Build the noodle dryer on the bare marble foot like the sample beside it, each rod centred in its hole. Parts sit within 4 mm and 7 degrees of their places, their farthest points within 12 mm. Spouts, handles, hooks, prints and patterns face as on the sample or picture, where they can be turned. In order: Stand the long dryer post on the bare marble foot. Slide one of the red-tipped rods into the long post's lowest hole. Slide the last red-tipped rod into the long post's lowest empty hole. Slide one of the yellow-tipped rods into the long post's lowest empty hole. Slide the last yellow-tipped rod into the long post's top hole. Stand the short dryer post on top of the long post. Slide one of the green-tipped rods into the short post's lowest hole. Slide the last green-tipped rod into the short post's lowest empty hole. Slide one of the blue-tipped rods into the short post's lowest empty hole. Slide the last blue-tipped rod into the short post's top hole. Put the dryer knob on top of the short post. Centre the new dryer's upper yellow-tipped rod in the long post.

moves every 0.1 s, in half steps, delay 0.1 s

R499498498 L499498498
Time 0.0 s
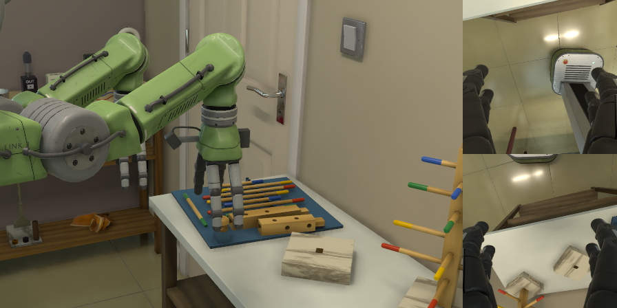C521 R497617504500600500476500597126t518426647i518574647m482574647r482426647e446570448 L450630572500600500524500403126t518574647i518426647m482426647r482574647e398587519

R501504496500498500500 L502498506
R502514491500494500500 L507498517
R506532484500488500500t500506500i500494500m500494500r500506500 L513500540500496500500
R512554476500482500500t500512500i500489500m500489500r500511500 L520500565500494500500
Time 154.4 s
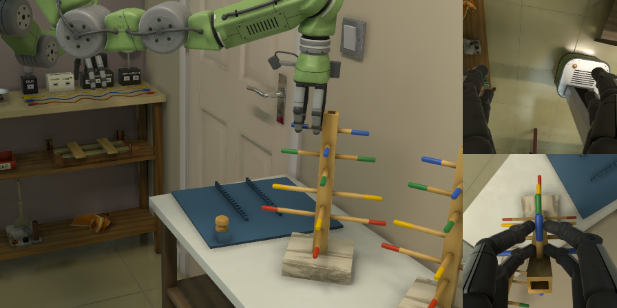C521 R543598560499600500525501597009t518487646i518512646m482512646r482487646e469553575 L389630767500600500554500416126t518574647i518426647m482426647r482574647e368592697

hold
R494494500
R492488500
R480478504
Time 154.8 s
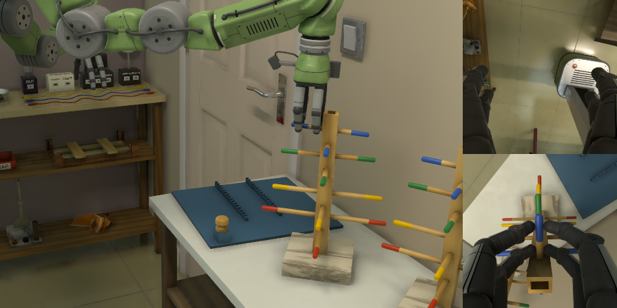C521 R542598560499600500525501597009t518487645i518512646m482512646r482487646e469553575 L389630767500600500554500416126t518574647i518426647m482426647r482574647e368592697

R464468506500498500500
R443472504500492500500t500499501i500502501m500502501r500499501
R423490499500486500500
R413516500501480502500t500494501i500507501m500507501r500494501
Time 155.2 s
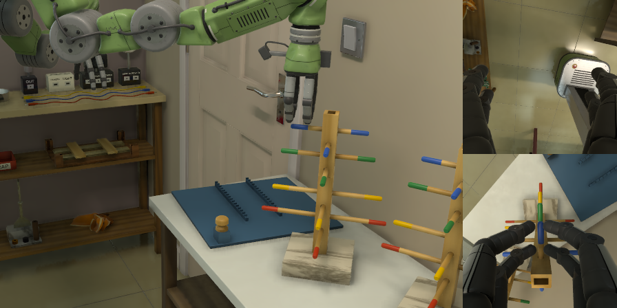C521 R534593561500600499522501598011t518486646i518513646m482513646r482486646e459553576 L389630767500600500554500416126t518574647i518426647m482426647r482574647e368592697

R413542502501476502500r500494500
R421562508501472502500t500495500m500505500
R432578517501472502500t500498500
R443586525501472502500i500501500e436546518 Le501502502
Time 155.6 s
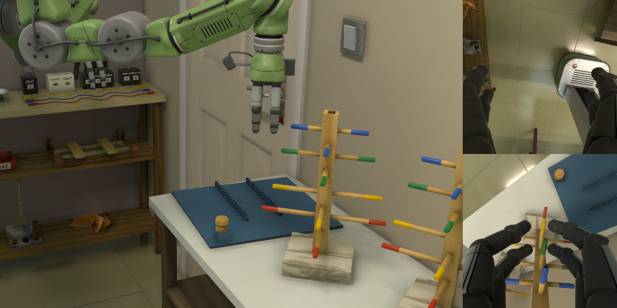C521 R519600562500600500507500600022t518481646i518519647m482519647r482481646e447560578 L389630767500600500554500416126t518574647i518426647m482426647r482574647e368592697

R449590527501474502500e441546519
R456590529502474501500
R461592532502472499500
R466592535500472500500
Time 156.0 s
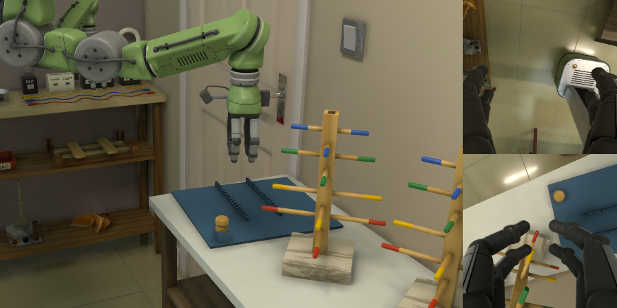C521 R508619567500600500487500599023t518480646i518520647m482520647r482480646e434571582 L389630767500600500554500416126t518574647i518426647m482426647r482574647e368592697

R469594536500474500500
R474592534500474500500
R478588533502476499500
R481572528502480499500
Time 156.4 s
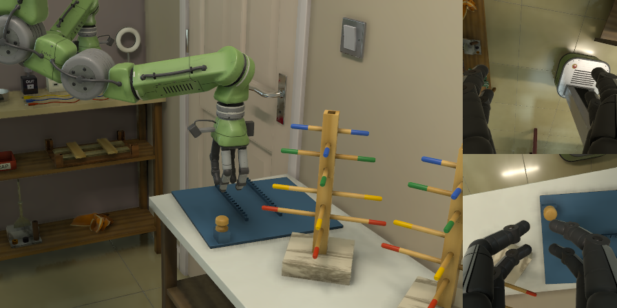C521 R502638575500600500468500595023t518480646i518520647m482520647r482480646e426581585 L389630767500600500554500416126t518574647i518426647m482426647r482574647e368592697

R487550520501486498500
R493526510499492498500
R497510503
hold
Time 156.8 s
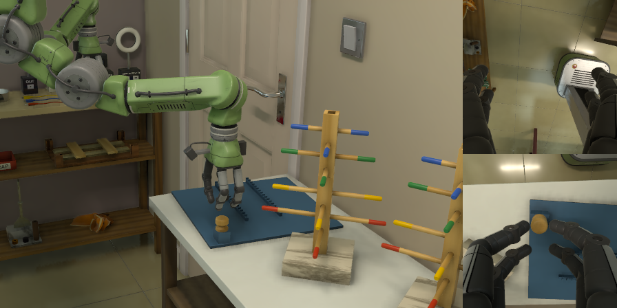C521 R500650580500600500457500590023t518480646i518520647m482520647r482480646e423586586 L389630767500600500554500416126t518574647i518426647m482426647r482574647e368592697

hold
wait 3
R499500496
hold
hold
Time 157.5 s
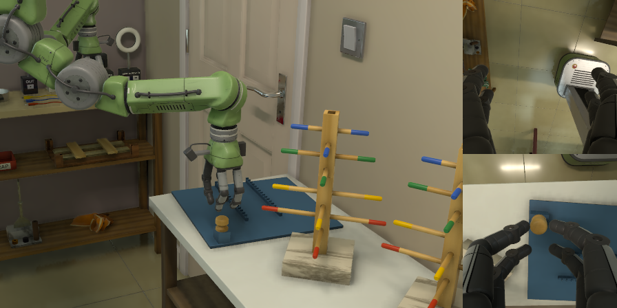C521 R500651580500600500457500590023t518480646i518520647m482520647r482480646e423586586 L389630767500600500554500416126t518574647i518426647m482426647r482574647e368592697

hold
R500506500
R500516500
R499528498
R499538498
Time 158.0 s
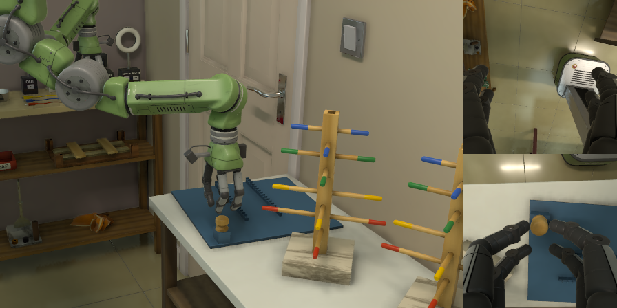C521 R500653580500600500457500590023t518480646i518520647m482520647r482480646e423587586 L389630767500600500554500416126t518574647i518426647m482426647r482574647e368592697

R499538498
R499534498
R498522499
R496514499
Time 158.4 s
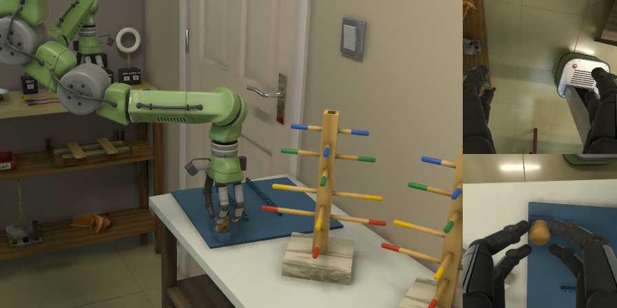C521 R500661579500600500457500591023t518480646i518520647m482520647r482480646e424589586 L389630767500600500554500416126t518574647i518426647m482426647r482574647e368592697

hold
R499502498
hold
Rt500505500i500495500m500495500r500505500
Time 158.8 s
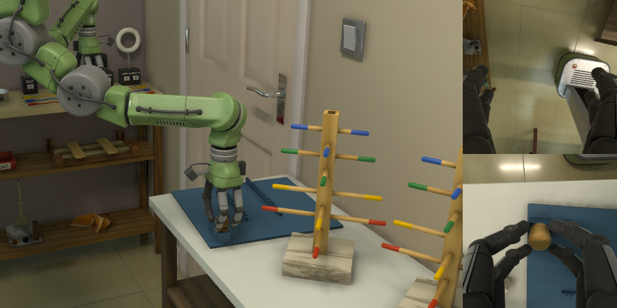C521 R500662579500600500457500590023t518480646i518520647m482520647r482480646e424590586 L389630767500600500554500416126t518574647i518426647m482426647r482574647e368592697

hold
Rt500505500i500495500m500495500
Rt500505500i500495500m500494500r500505500
Rt500504500i500495500m500495500r500505500
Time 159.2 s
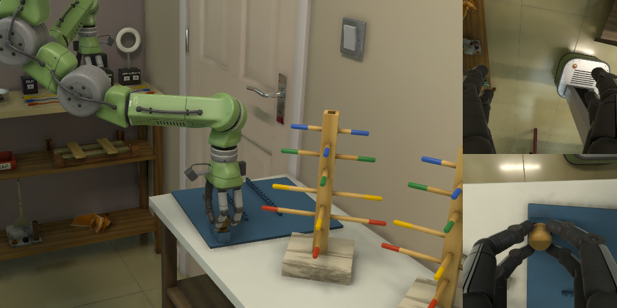C521 R500662579500600500457500591013t518486646i518515647m482515647r482485646e424590586 L389630767500600500554500416126t518574647i518426647m482426647r482574647e368592697

Rt500505500i500495500m500494500r500505500
Rt500499500i500494500m500499500r500505500
Rt500503499i500495498m500495498r500504498
Rt500508496i500488494m500487494r500511495
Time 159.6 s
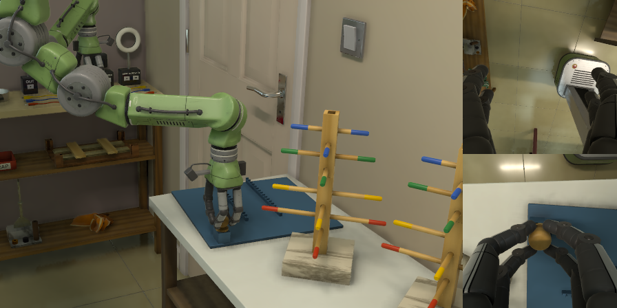C521 R500662579500600500457500591007t518487647i518511647m482512647r482489647e424590586 L389630767500600500554500416126t518574647i518426647m482426647r482574647e368592697

Rt500514494i500483491m500481491r500517491
R498496499t500514494i500482491m500481491r500519491
R498490499m500482491
R498482501
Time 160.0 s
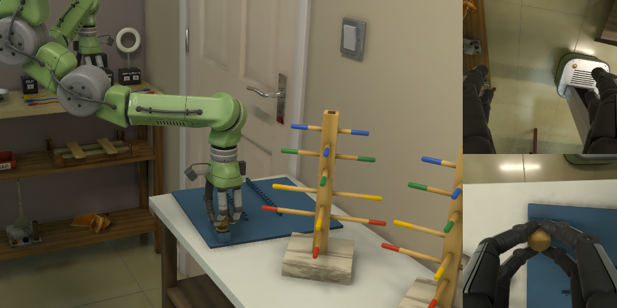C521 R500662579500600500457500590001t519491646i518509646m482508646r482491646e424590586 L389630767500600500554500416126t518574647i518426647m482426647r482574647e368592697

R498472501
R499462498t499510495
R499458498
R499462498
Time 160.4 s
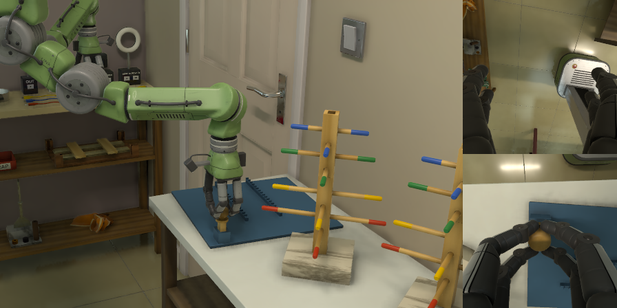C521 R500654579500600500457500590001t519492645i518508646m482508646r482491645e423588586 L389630767500600500554500416126t518574647i518426647m482426647r482574647e368592697

R498472501
R498484499
hold
hold
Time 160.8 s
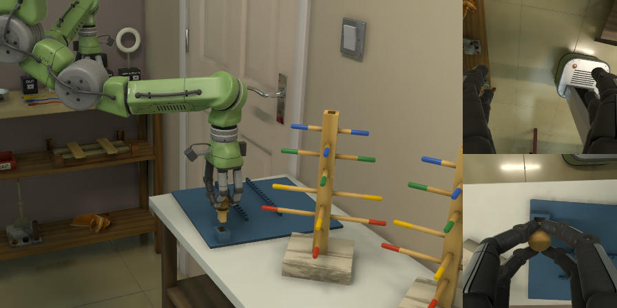C521 R500650579500600500457500590001t519492645i518508646m482508646r482491645e423587586 L389630767500600500554500416126t518574647i518426647m482426647r482574647e368592697

hold
R506486500500502500500
R515468502500506500500
R528440503500512500500e529470498 Le500502500
R538418502500516500500e520478498 Le499494498
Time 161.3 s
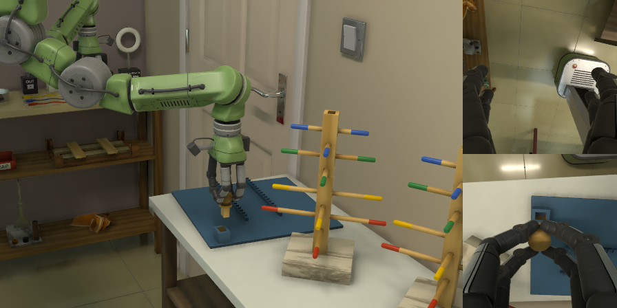C521 R502646580500600500460500592001t519492645i518508646m482508646r482491645e425585586 L389630767500600500554500416126t518574647i518426647m482426647r482574647e368592697

R546404501499518498500
R550404500500518500500
R551400498500518500500
R551400496500518500500
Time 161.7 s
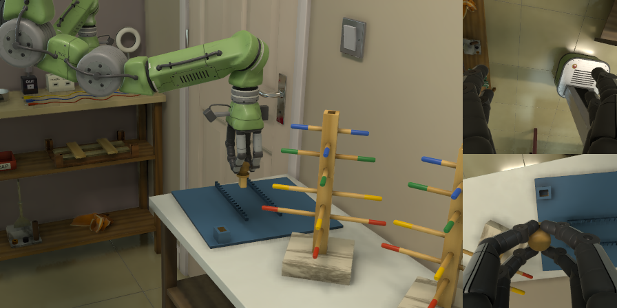C521 R514624580501600500474501597001t519492645i518508646m482508646r482491645e438576586 L389630767500600500554500416126t518574647i518426647m482426647r482574647e368591697

R552400492500518500500
R553402489500518500500
R556404484500520500500
R557406480499520498500
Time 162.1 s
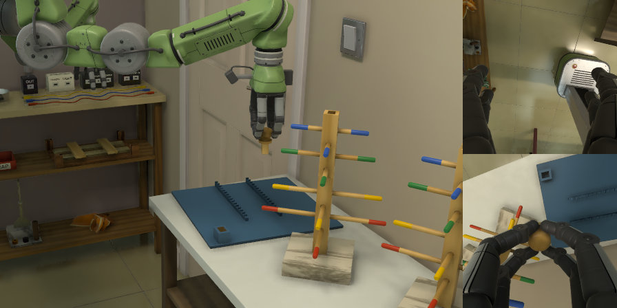C521 R524606578501600500485501599001t519492645i518508646m482508646r482491645e448566585 L389630767500600500554500416126t518574647i518426647m482426647r482574647e368591697

R559408473499520498500
R560412469499518498500
R562416462499518498500
R562420453499518498500
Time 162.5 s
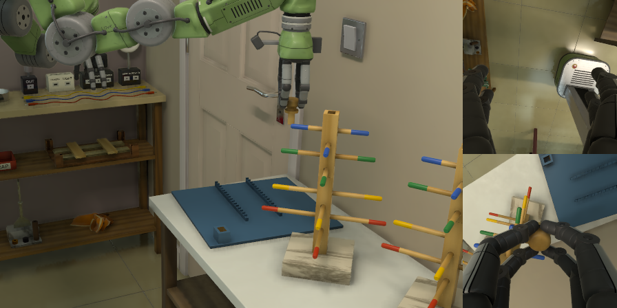C521 R539585572500600499501501600001t519492645i518508646m482508646r482491645e465546581 L389630767500600500554500416126t518574647i518426647m482426647r482574647e368591697

R561428445499520498500
R560440439499518496500
R549466445499514496500e544444471 Le501502502
R534490459499510496500
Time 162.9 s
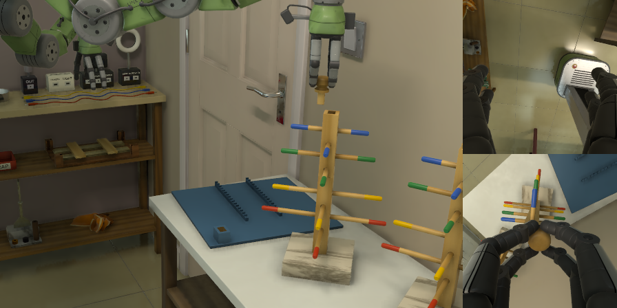C521 R551574560500600499514501599001t519492645i518508646m482508646r482491645e477532574 L389630767500600500554500416126t518574647i518426647m482426647r482574647e368592697

R517506479
R504512493
R498508501499500498500
R496502501
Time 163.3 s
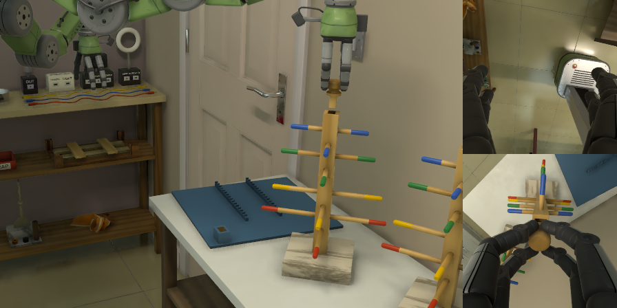C521 R554576557501600499516501599001t519492645i518508646m482508646r482491645e479532573 L389630767500600500554500416126t518574647i518426647m482426647r482574647e368592697

hold
hold
hold
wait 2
R494496502
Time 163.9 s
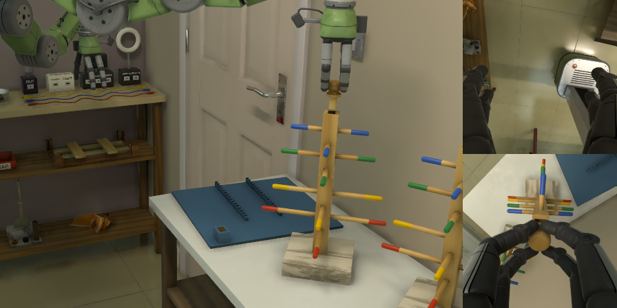C521 R554576557501600498516501599001t519492645i518508646m482508646r482491645e479532573 L389630767500600500554500416126t518574647i518426647m482426647r482574647e368592697

hold
R496498501
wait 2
R496500501
R496504501
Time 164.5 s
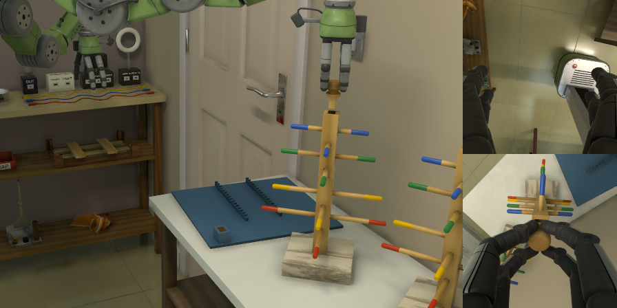C521 R553576557502600498516501599001t519492645i518508646m482508646r482491645e479532573 L389630767500600500554500416126t518574647i518426647m482426647r482574647e368592697

R496510501
R494514500
R496514499502500499500
R496514501
